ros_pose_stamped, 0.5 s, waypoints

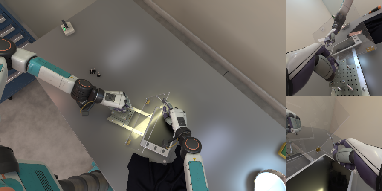R 538 -28 50, -10 57 -82, 70 62 35, 0, tips 33 78 94, 28 114 114, 5 29 74, -8 26 68, -19 29 65. L 410 99 70, 17 -30 -94, -66 67 -33, 0, tips 21 -44 80, 20 -40 115, 6 -36 87, -9 -31 78, -20 -32 71. Camera 362 -181 886, 18 32 -93, 76 -64 -8
right_pose: {position: {x: 0.5377, y: -0.0280, z: 0.0500}, orientation: {x: -0.351, y: -0.886, z: -0.258, w: 0.156}}
right_gripper: {position: 0.0000}
right_thumb: {thumb_x: 0.0327, thumb_y: 0.0782, thumb_z: 0.0941}
right_index: {index_x: 0.0279, index_y: 0.1138, index_z: 0.1142}
right_middle: {middle_x: 0.0054, middle_y: 0.0289, middle_z: 0.0741}
right_ring: {ring_x: -0.0084, ring_y: 0.0257, ring_z: 0.0685}
right_little: {little_x: -0.0194, little_y: 0.0285, little_z: 0.0647}
left_pose: {position: {x: 0.4100, y: 0.0990, z: 0.0705}, orientation: {x: -0.364, y: 0.915, z: -0.173, w: 0.022}}
left_gripper: {position: 0.0000}
left_thumb: {thumb_x: 0.0215, thumb_y: -0.0441, thumb_z: 0.0803}
left_index: {index_x: 0.0196, index_y: -0.0396, index_z: 0.1147}
left_middle: {middle_x: 0.0060, middle_y: -0.0363, middle_z: 0.0869}
left_ring: {ring_x: -0.0089, ring_y: -0.0313, ring_z: 0.0783}
left_little: {little_x: -0.0196, little_y: -0.0323, little_z: 0.0709}

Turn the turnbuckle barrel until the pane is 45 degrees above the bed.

right_pose: {position: {x: 0.5294, y: -0.0415, z: 0.0575}, orientation: {x: -0.349, y: -0.887, z: -0.257, w: 0.158}}
right_thumb: {thumb_x: 0.0333, thumb_y: 0.0779, thumb_z: 0.0944}
right_index: {index_x: 0.0301, index_y: 0.1101, index_z: 0.1157}
right_middle: {middle_x: 0.0053, middle_y: 0.0292, middle_z: 0.0738}
right_ring: {ring_x: -0.0087, ring_y: 0.0257, ring_z: 0.0687}
right_little: {little_x: -0.0185, little_y: 0.0287, little_z: 0.0644}
left_pose: {position: {x: 0.4097, y: 0.1018, z: 0.0608}, orientation: {x: -0.367, y: 0.915, z: -0.168, w: 0.021}}
left_thumb: {thumb_x: 0.0213, thumb_y: -0.0448, thumb_z: 0.0799}
left_index: {index_x: 0.0187, index_y: -0.0415, index_z: 0.1155}
left_middle: {middle_x: 0.0066, middle_y: -0.0366, middle_z: 0.0871}
left_ring: {ring_x: -0.0090, ring_y: -0.0311, ring_z: 0.0779}
left_little: {little_x: -0.0194, little_y: -0.0323, little_z: 0.0717}
